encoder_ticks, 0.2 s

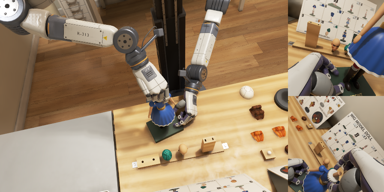R joints 68 58 -100 126 29 -53 63, 444 -151 244, 0 0 -100, 90 44 1, 20, tips 14 23 124, 15 71 126, 7 45 62, -10 43 56, -22 42 51. L joints -5 -5 -31 68 -29 -2 89, 437 -109 28, 22 -80 -56, -97 -25 -2, 11, tips 18 -29 124, 16 -66 125, 6 -44 73, -10 -41 65, -21 -39 58. Torso joints 866. Base. Camera 854 -178 861, -57 -3 -82, 16 97 -15
2827,2703,906,3487,2377,1449,2767,20,14,23,124,15,71,126,7,45,62,-10,43,56,-22,42,51,1987,1995,1696,2826,1714,2023,3064,11,18,-29,124,16,-66,125,6,-44,73,-10,-41,65,-21,-39,58,866,0,0,2048

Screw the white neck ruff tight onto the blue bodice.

2828,2703,906,3484,2380,1451,2766,29,15,17,124,15,77,126,7,43,69,-10,42,59,-22,41,54,1991,1992,1695,2809,1715,2019,3063,15,16,-26,124,15,-68,125,6,-44,73,-10,-41,65,-21,-39,58,866,0,0,2048
